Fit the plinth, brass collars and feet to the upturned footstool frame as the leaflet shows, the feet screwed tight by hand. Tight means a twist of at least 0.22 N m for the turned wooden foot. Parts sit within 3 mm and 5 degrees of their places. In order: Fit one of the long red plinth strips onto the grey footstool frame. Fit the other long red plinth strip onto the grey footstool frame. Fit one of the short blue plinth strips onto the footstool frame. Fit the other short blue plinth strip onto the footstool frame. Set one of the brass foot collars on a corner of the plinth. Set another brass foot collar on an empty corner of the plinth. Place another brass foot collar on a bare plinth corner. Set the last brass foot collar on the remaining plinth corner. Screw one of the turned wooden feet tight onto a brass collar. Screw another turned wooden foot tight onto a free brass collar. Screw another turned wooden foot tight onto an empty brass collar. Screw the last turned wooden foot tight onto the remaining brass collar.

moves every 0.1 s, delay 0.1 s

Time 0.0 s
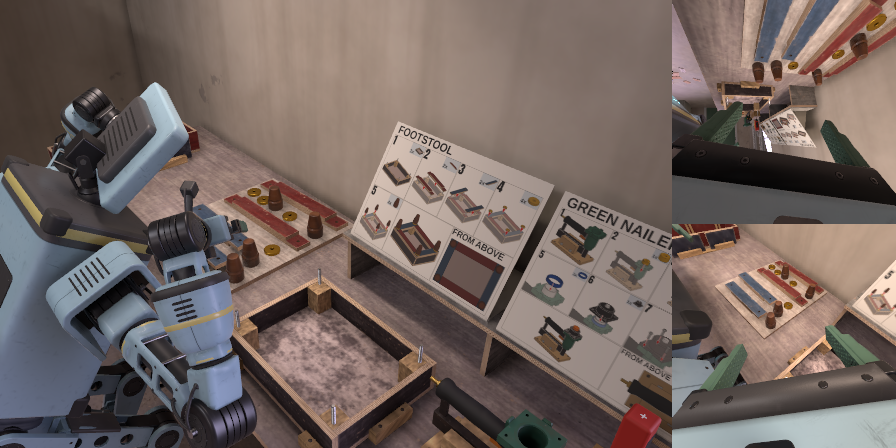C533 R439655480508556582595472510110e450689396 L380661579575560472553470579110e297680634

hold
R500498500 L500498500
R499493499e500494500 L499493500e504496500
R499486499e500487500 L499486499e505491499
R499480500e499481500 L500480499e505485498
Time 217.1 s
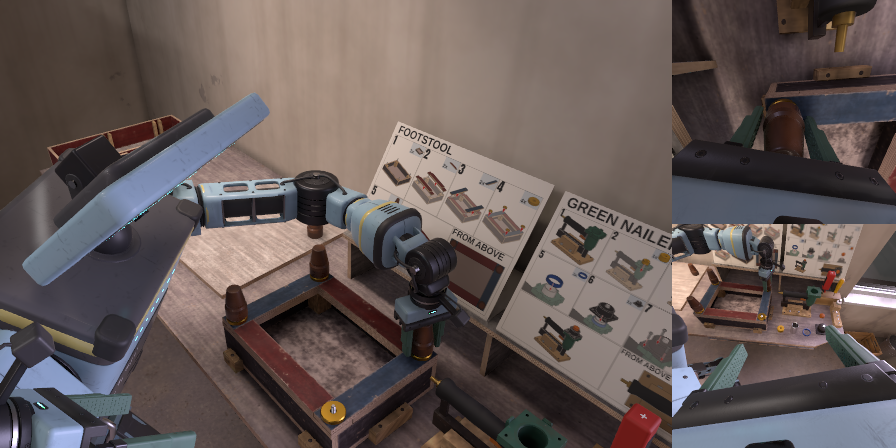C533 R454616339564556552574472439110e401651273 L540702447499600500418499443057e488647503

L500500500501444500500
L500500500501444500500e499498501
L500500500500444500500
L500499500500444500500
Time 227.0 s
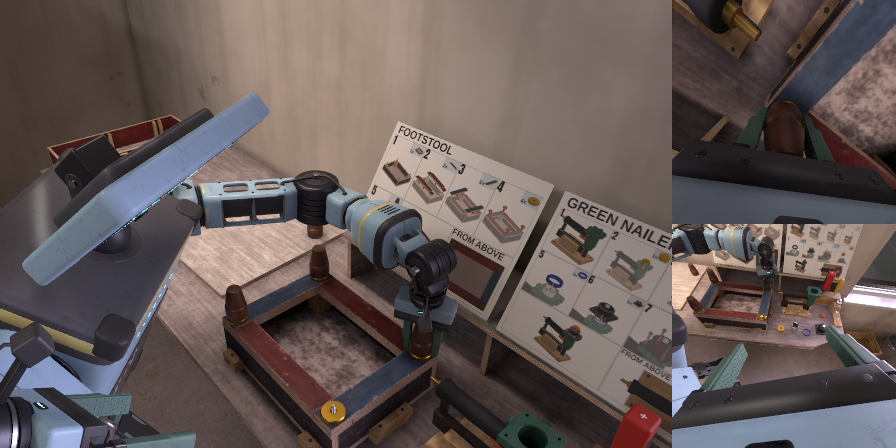C533 R454616339564556552574472439110e401651273 L540702447499600500419499558047e488646503

L500500500500551500500
L500500500500551500500
L500500500500548500500
L500500500500531500500
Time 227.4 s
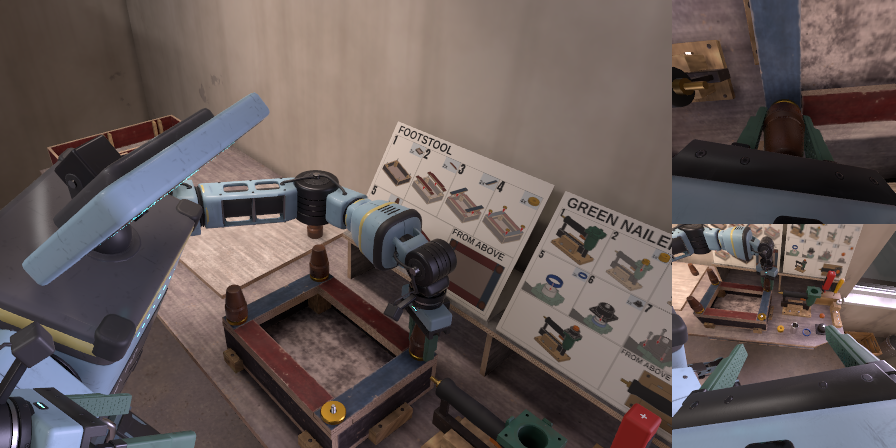C533 R454616339564556552574472439110e401651273 L540702447499600500479500598047e488646503

L500500500500512500500
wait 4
L499500500
hold
hold
L499500500500522500500
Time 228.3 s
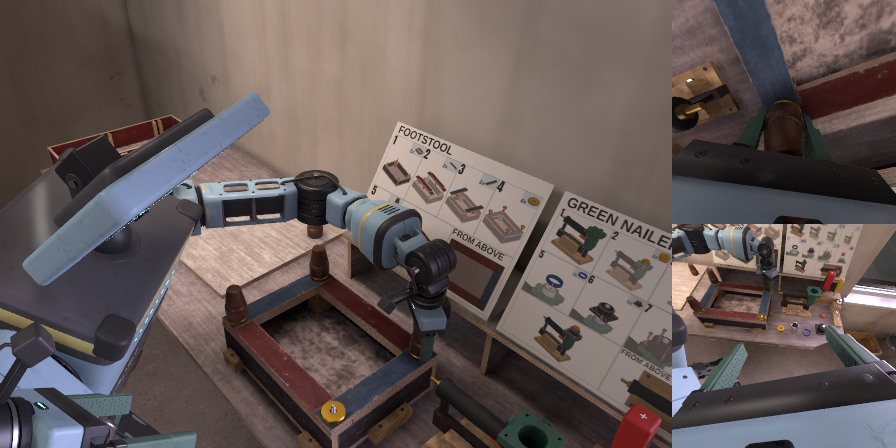C533 R455616339564556552574472439110e401651273 L541702447499600500488500599047e488646503

L499500500500540500500
L499500500500531500500
L500500500500513500500
L500500500
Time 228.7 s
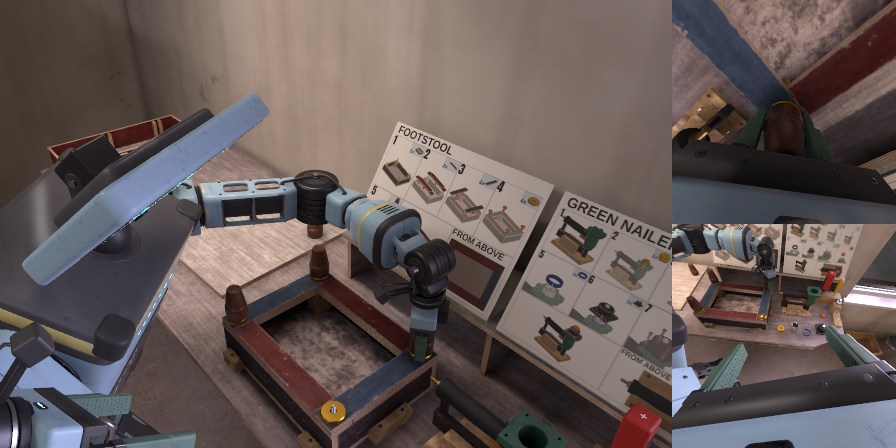C533 R454616339564556552574472439110e401651273 L540702447499600500525500597048e488646503

hold
L500500500500502500517
hold
hold
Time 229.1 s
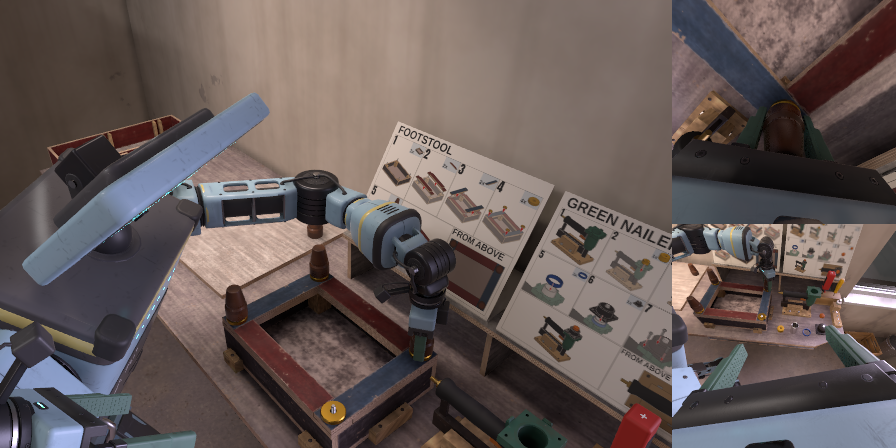C533 R455616339564556552574472439110e401651273 L540702447499600500527500596060e488646503

hold
L500498500
L499489502500499500500
L499477503500497500500
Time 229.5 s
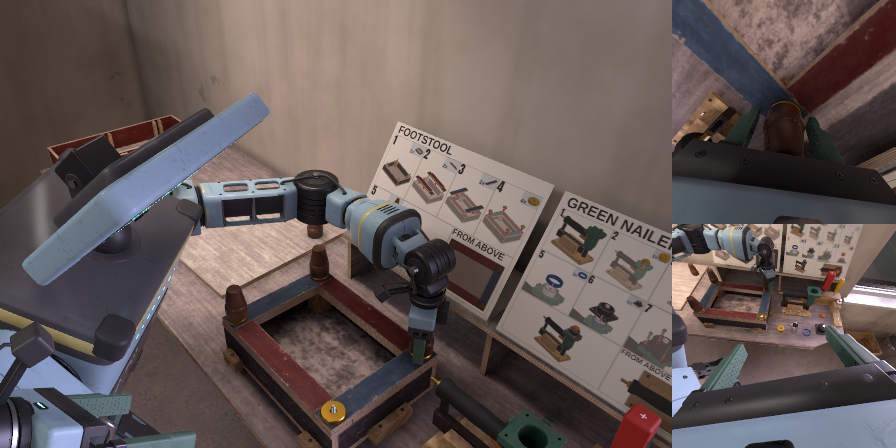C533 R455616339564556552574472439110e401651273 L540702447499600500527500596064e488645504

L498464506500494500500
L495456509500491500500e497475509
L487456519500481501500
L479463529500470501500
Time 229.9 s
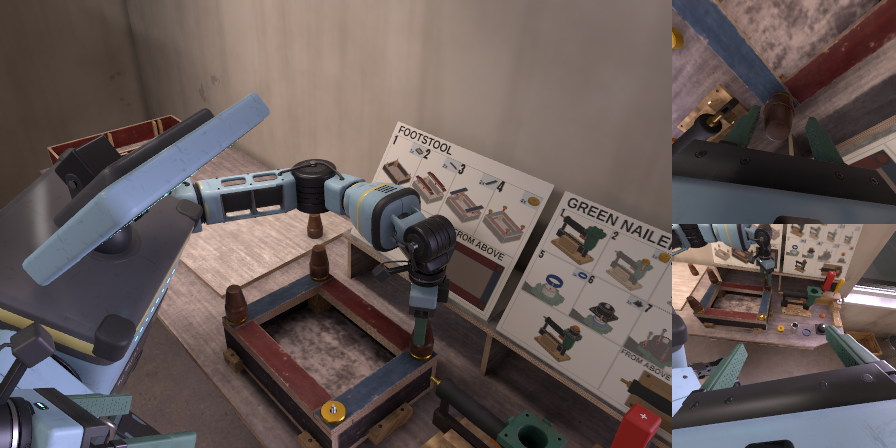C533 R455616339564556552574472439110e401651273 L538686451499600500516500599064e487636509

L473478538500462501500
L469491543500456501500
L466498544499453501500
L466499544499453500500
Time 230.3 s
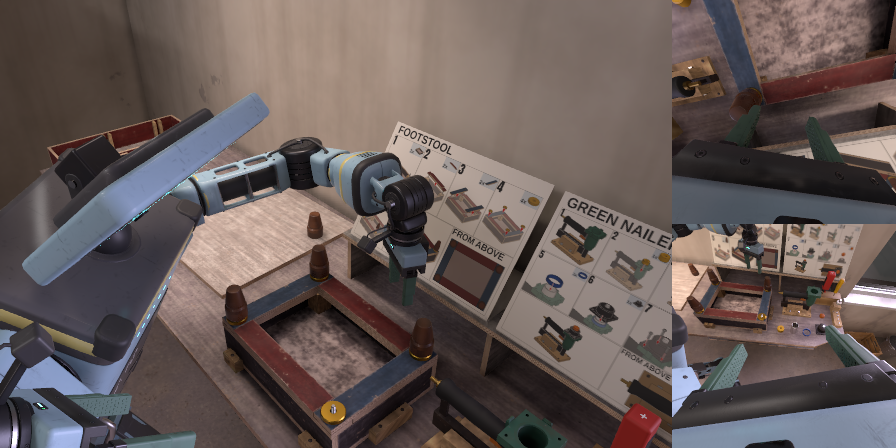C533 R455616339564556552574472439110e401651273 L527677467499600500459500591064e477635528

L466500545500453501500e464500543
L466501545500453502500e461499540
L466501545500453501500
L466501545500453501500
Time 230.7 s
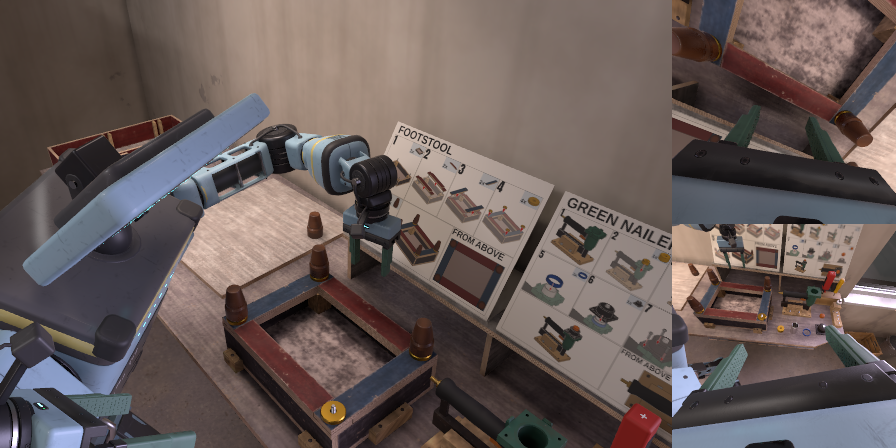C533 R454616339564556552574472439110e401651273 L512677487499600499410500543064e460635546

L466501545500453501500
L467500545500453501500
L467500545500453501500
L466500545500454501500
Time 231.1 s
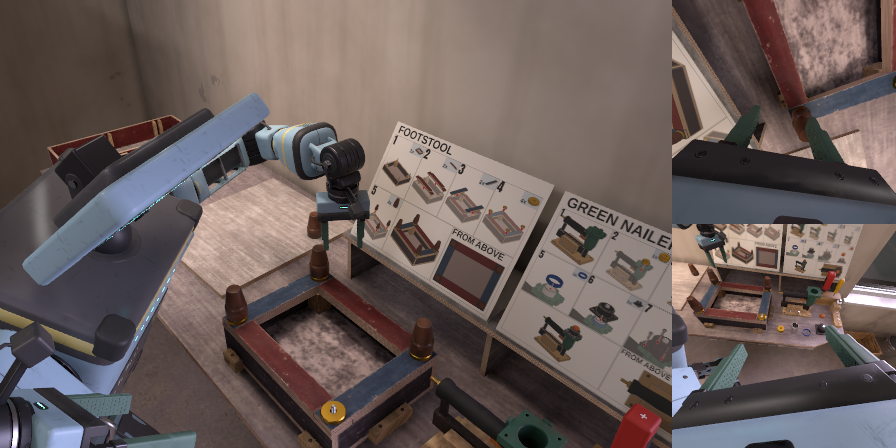C533 R455616339564556552574472439110e401651273 L498677506500600499403499474064e440638558

L466500544500454501500
L466500545500453501500
L467500545500454501500
L467500545501454501500e451509505
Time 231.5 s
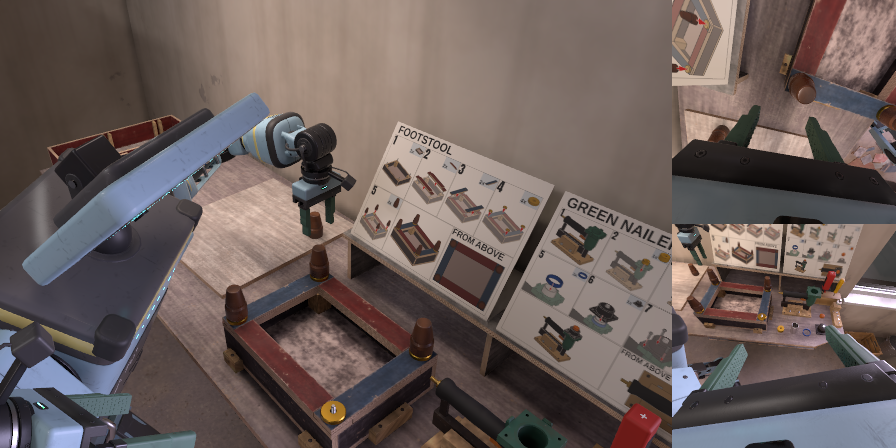C533 R455616339564556552574472439110e401651273 L484678526500600498443498418064e416641564

L469502546501454501500e454511502
L472505547500455501500e459509498
L481512549500459501500e467507498
L491521550501465501500
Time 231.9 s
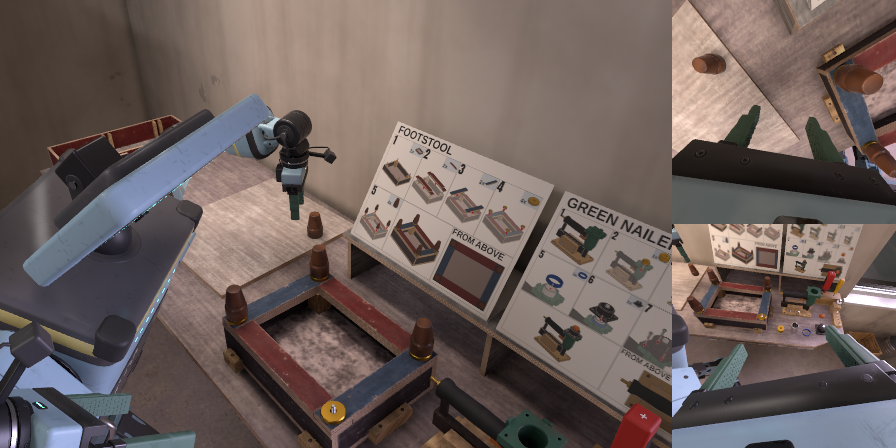C533 R454616339564556552574472439110e401651273 L472679546500600498506498400064e399645564

L504526547501472500500
L512530544501479500500
L517532543501482500500
L518533542501484500500
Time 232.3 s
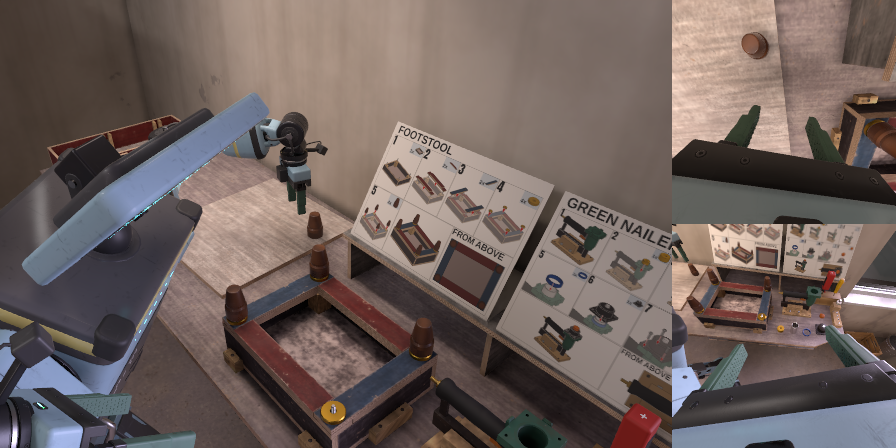C533 R454616339564556552574472439110e401651273 L474691565499600498545499411064e399644564

L517531539501485500500
L516527535501487500500
L513521527501490500500
L510515519501493499500
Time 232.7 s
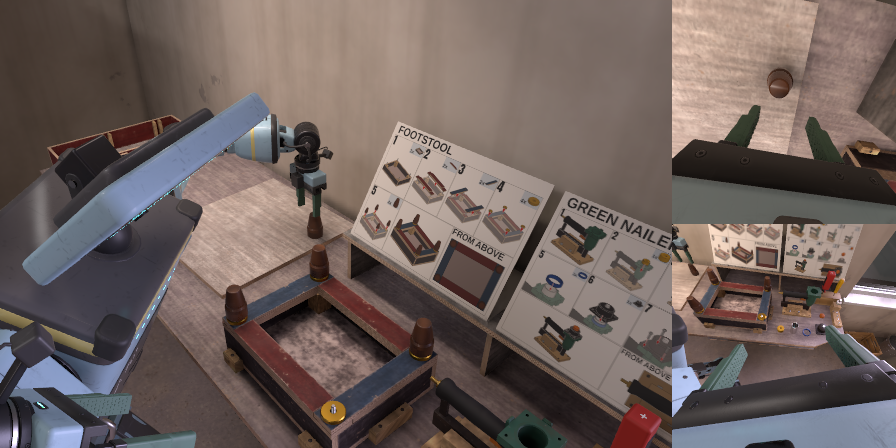C533 R455616339564556552574472439110e401651273 L481703581499600498564499423064e408643565

L506508509501496499500
L503503503
hold
hold
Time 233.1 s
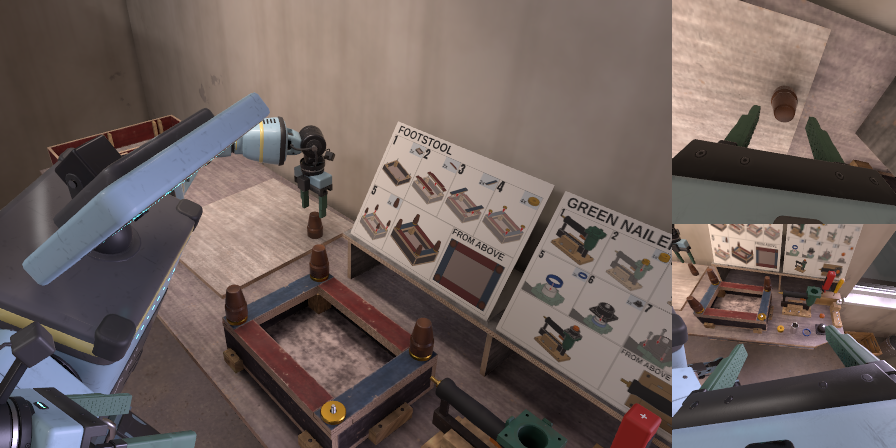C533 R454616339564556552574472439110e401651273 L483706585500600499568499427064e410643565

hold
L500500499
L500505500
L500514500e501503500
L500521501500499500500e502504500
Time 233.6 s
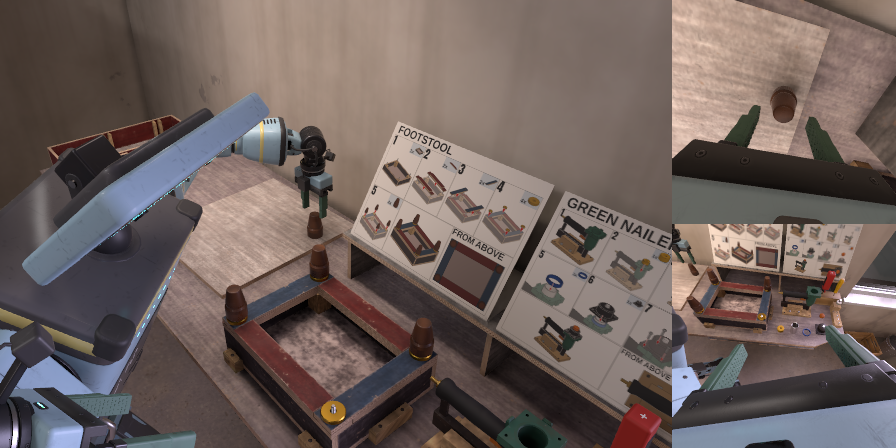C533 R454616339564556552574472439110e401650273 L483708585500600499568499426064e410643565

L500523501
L500522501
L500522500
L499521500
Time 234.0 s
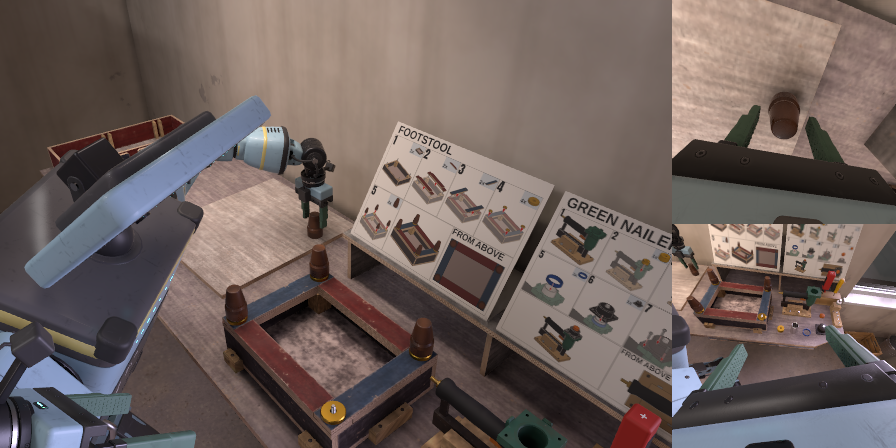C533 R454616339564556552574472439110e400650273 L483718585500600499568500427064e412644565

L500520500
L500515500
hold
hold
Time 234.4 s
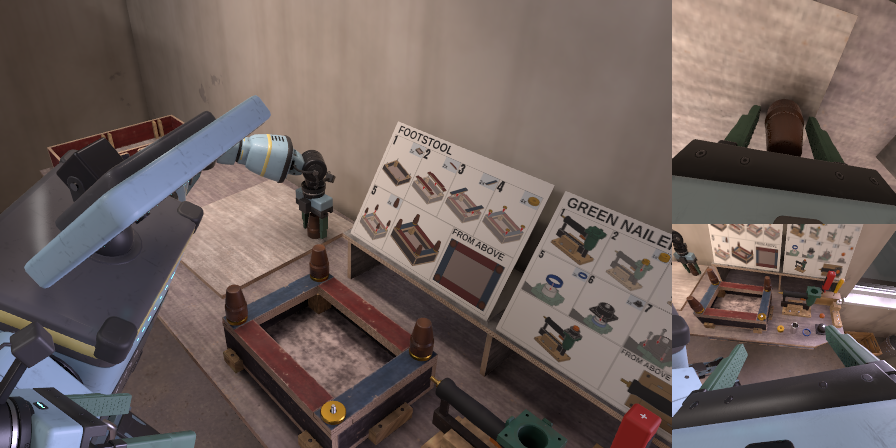C533 R455616339564556552574472439110e400650273 L483725585500600499569499427064e414644565

L500500500500500500473
L500500500
hold
hold
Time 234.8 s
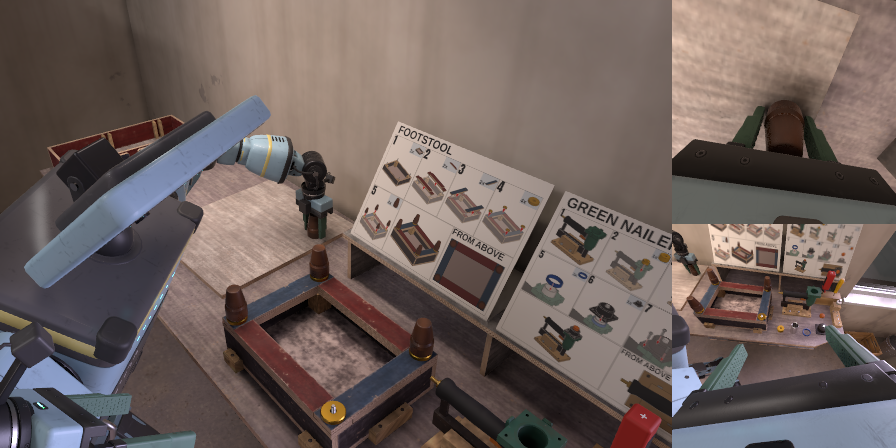C533 R455616339564556552574472439110e400650273 L483725585500600499569499427048e414644565

hold
hold
L500489496
L500478492500499500500
L501468489
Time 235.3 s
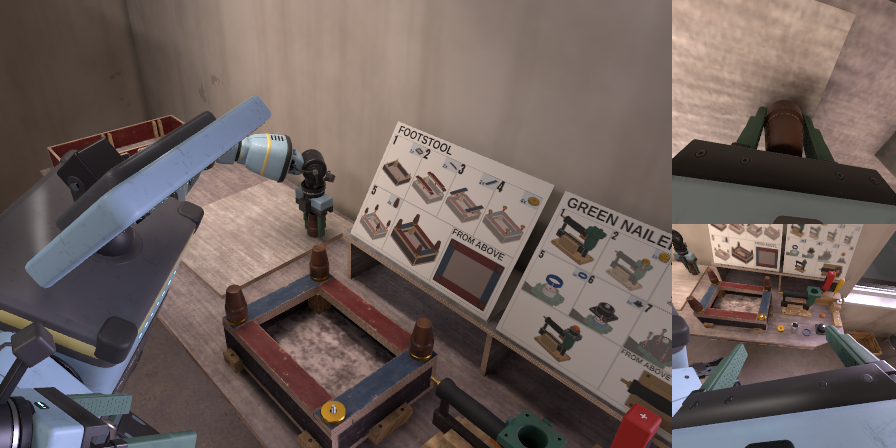C533 R455616340564556552574472439110e400650273 L483720584500600499569499428047e412644565

L502462486500499500500
Re500501500 L502459485e491501500
L502458485e493502500
L501458485499499500500e497500500
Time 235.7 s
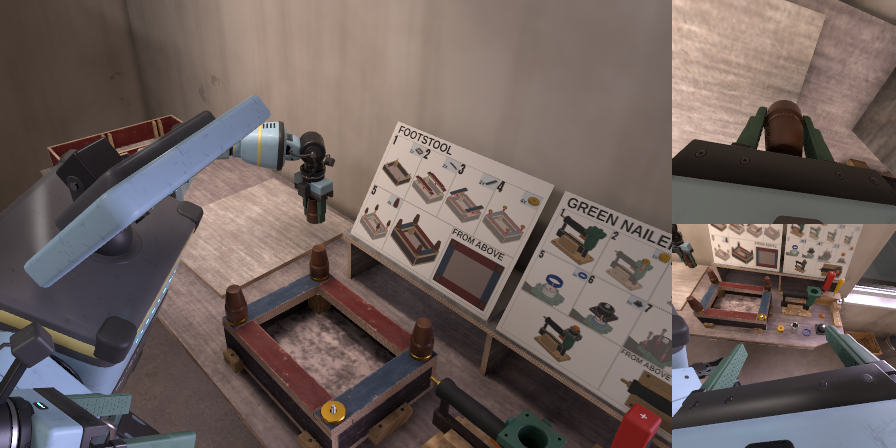C533 R454616339564556552574472439110e400650273 L483703578500600500569499428047e408644565

L501459484e500499500
L502459482500499500500
L502461479500499500500
L502466473500498501500
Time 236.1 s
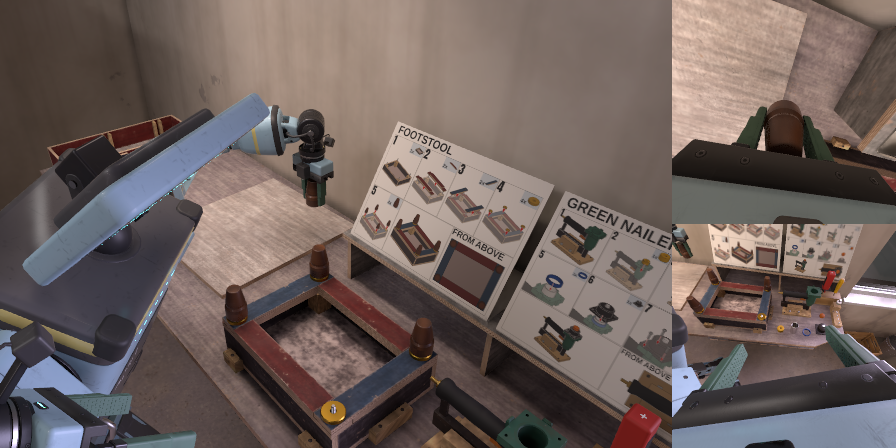C533 R455616339564556552574472439110e400650273 L484686570500600500571499429047e408643565

L503472465499498501500
L504481456499498500500
L504490450500497500500
L504496447500497500500
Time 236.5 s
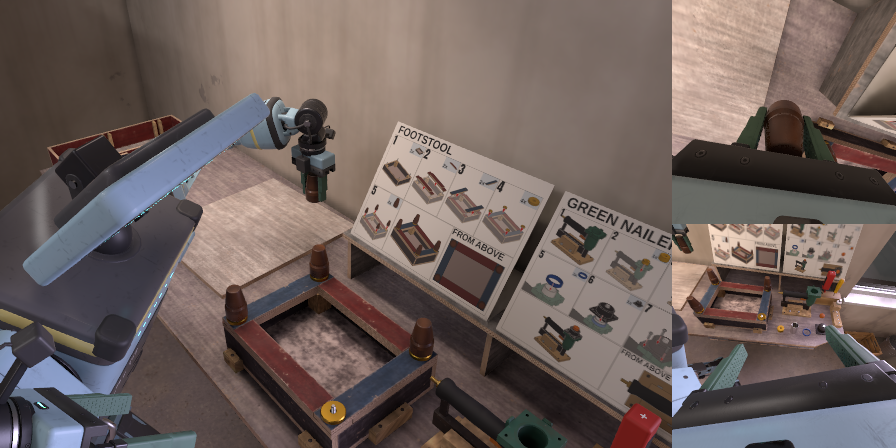C533 R454616339564556552574472439110e400650273 L485677552500600500573500432047e411642565

L504499446499497500500
L504500445498497501500
L505500445499497501500
L505500445499497500500
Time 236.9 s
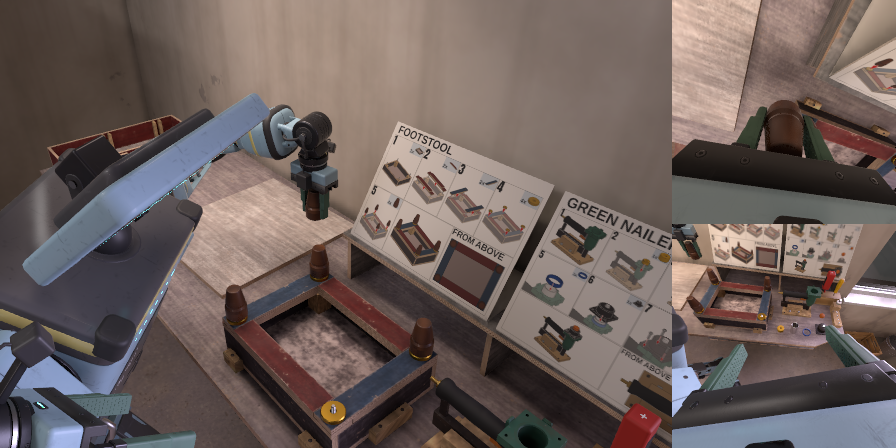C533 R454616339564556552574472439110e400650273 L486676529499600500576501435047e420640564

L504500446499497500500
L503500446499497500500e534493492
Re502501500 L504500446e538490489
L504500445499497500500
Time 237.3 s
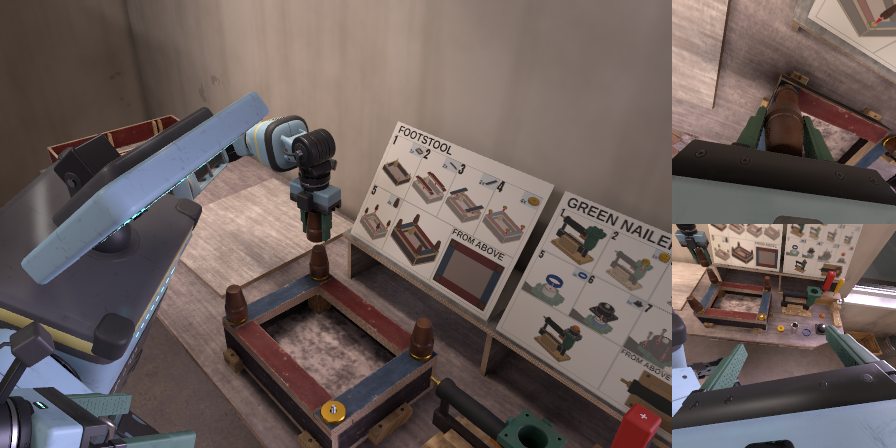C533 R454616339564556552574472439110e401651273 L487677506500600500579500438047e435637560

L504500446500497500500
L503499445500497500500
L503500446499497501500
L504500446499497500500e543489471
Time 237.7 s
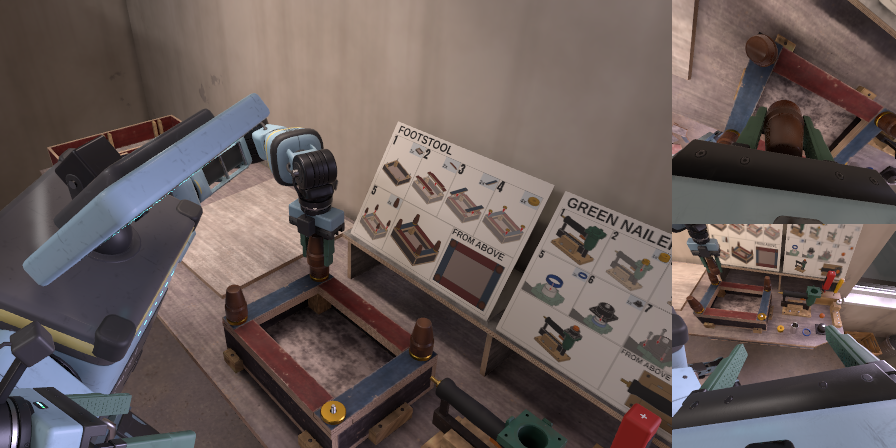C533 R454616339564556552574472439110e401650273 L488677483499600500582501442047e454634550

L504500446499497500500
L503499446499497500500
L503500446499497500500
L503500446500497500500
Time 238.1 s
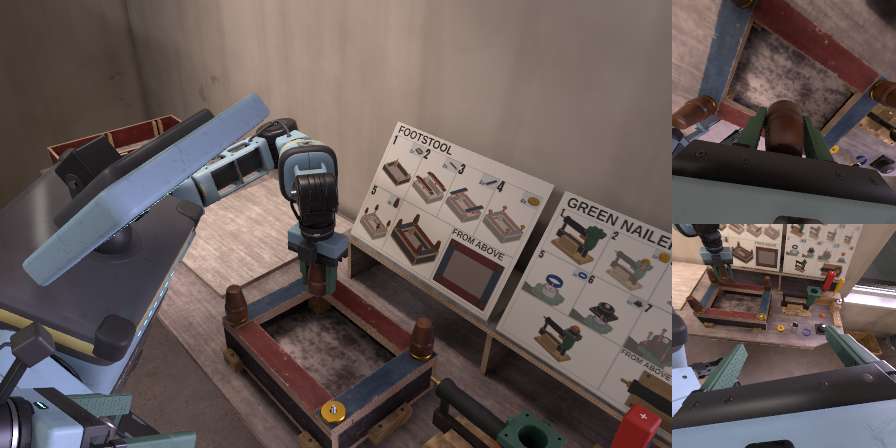C533 R455616339564556552574472439110e401650273 L489677460499600500584501446047e472630534

L504500446500497500500e532490453
L504499446499497500500
L503499446499497500500
L503501446499497500500
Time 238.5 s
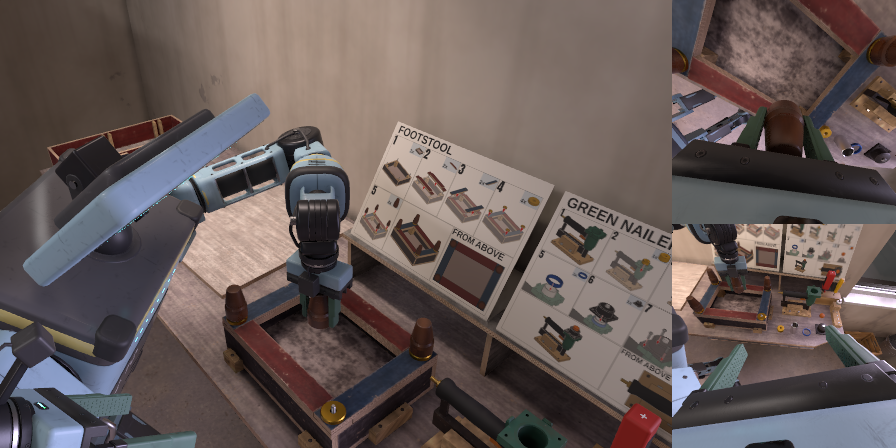C533 R455616339564556552574472439110e401650273 L490676437499600500587501450047e484627513

L503504447500497500500
L503511449500498500500
L503518452500498500500
L503525460499498500500
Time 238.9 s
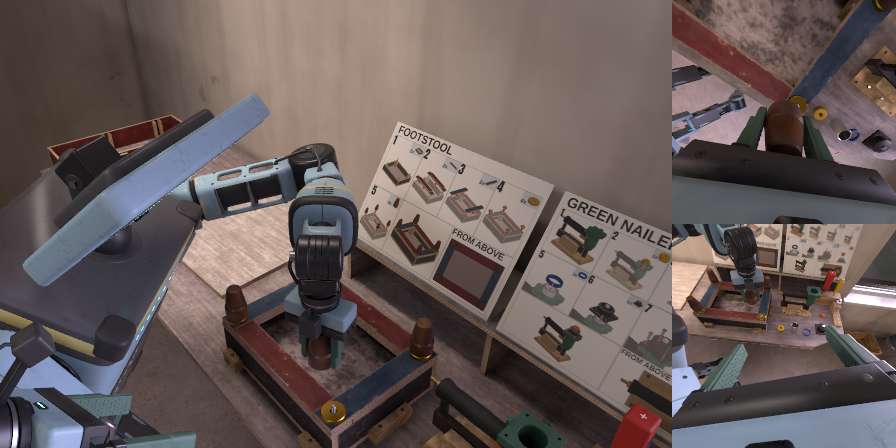C533 R455616339564556552574472439110e401650273 L491681414498600501588502453047e490628491

L503529468499498499500
L502527479
L501520486
L501510494e500501495
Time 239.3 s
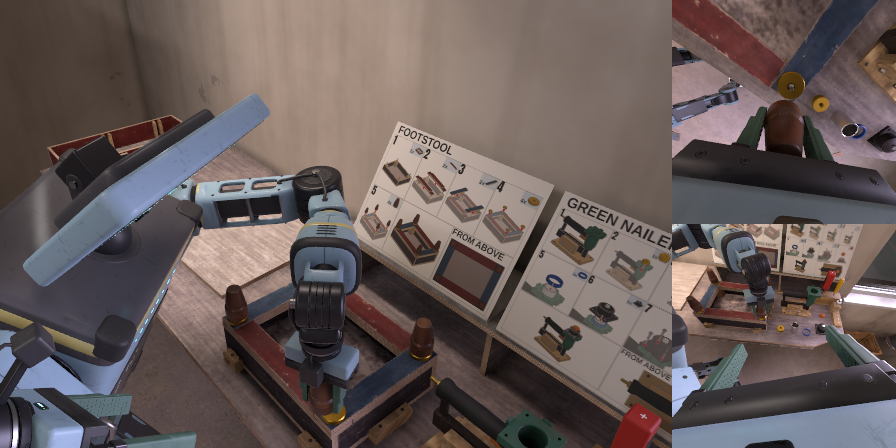C533 R455616339564556552574472439110e401650273 L492692404499600500589501455047e491634480

L500503498
hold
hold
L505503509
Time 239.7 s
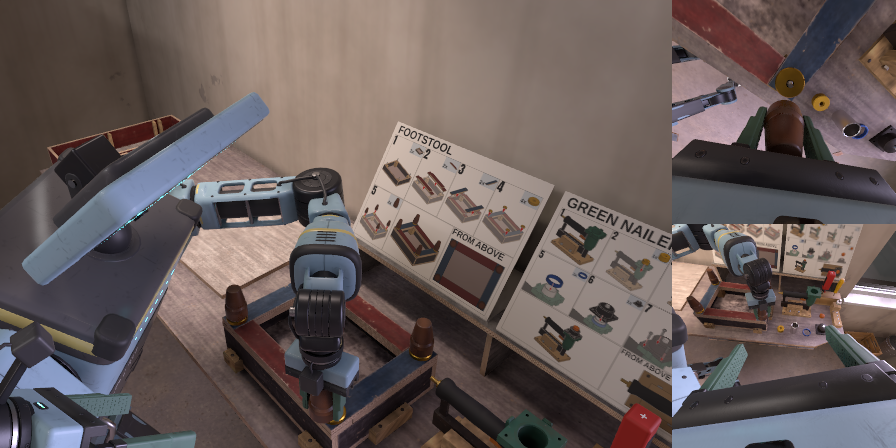C533 R455616339564556552574472439110e401651273 L492692403499600500589501455047e491633480

L509506517501500500500
L510508520
L508508517501500500500
L505509510
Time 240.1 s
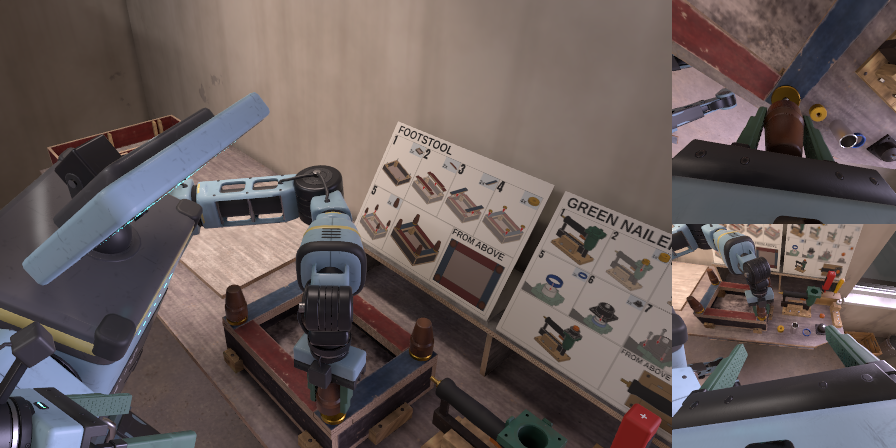C533 R455616340564556552574472439110e401651273 L496696410499600501589501455047e491635486

L502511504
L500512500
L500512500
L500507500
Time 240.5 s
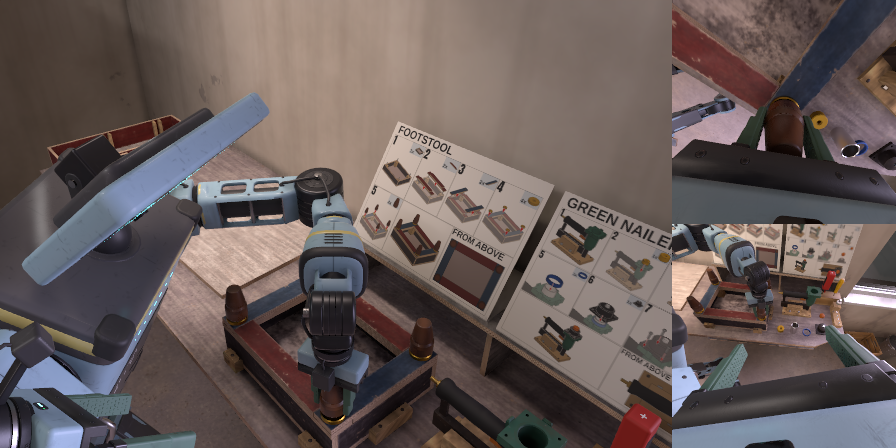C533 R454616339564556552574472439110e401651273 L496700411499600501589501455047e491638487

hold
hold
L500504500500522500500
L500504501500544500500
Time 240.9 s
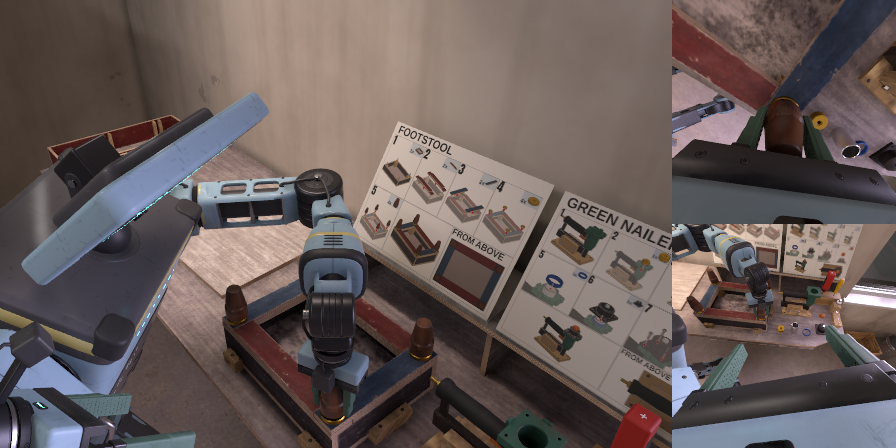C533 R454616339564556552574472439110e401651273 L496700411499600501583501445047e491638487

L500504501500553500500
L500504500500554500500
L500504500500555500500
L500504500500555501500
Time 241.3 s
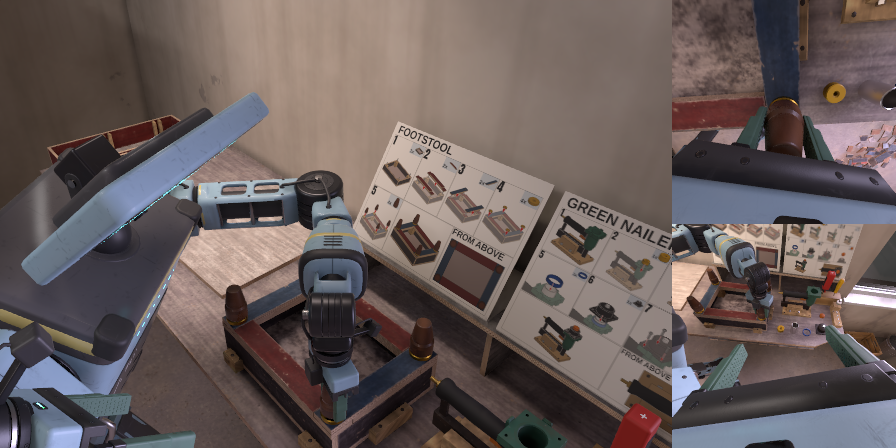C533 R454616339564556552574472439110e401651273 L496700411499600501519501402047e491639487

L500504500500555501500
L500504500500554500500
L500504500500554500500e500500500
L500504500500555500500
